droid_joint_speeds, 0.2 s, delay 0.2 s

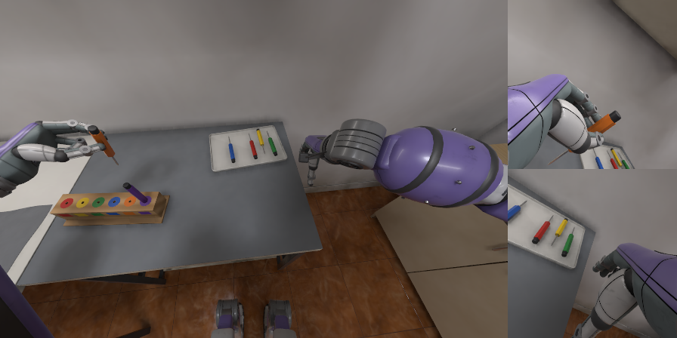R joints 77 55 -69 130 -147 82 -109, 457 -158 915, 0 0 -100, 100 0 0, 96, tips 15 -12 123, 21 106 124, 4 106 125, -13 107 122. L joints -9 43 44 121 115 -44 13, 401 322 1070, 35 -88 -32, -93 -29 -23, 12, tips 15 -32 124, 24 -60 125, 6 -59 125, -10 -42 56. Torso joints 445. Base. Head 0 54. Camera 153 0 1319, 58 0 -81, 0 -100 0

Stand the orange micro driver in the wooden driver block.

[0.00, 0.00, 0.00, 0.00, 0.00, 0.00, 0.00, 0.00, 0.000, 0.000, 0.000, 0.000, 0.000, 0.000, 0.000, 0.000, 0.000, 0.000, 0.000, 0.000, -0.31, -0.29, 0.22, 0.20, -0.07, 0.25, 0.48, 1.00, 0.000, 0.000, 0.000, 0.000, 0.000, 0.000, 0.000, 0.000, 0.000, 0.000, 0.000, 0.000, 0.000, 0.000, 0.000, 0.00, 0.00, 0.00]
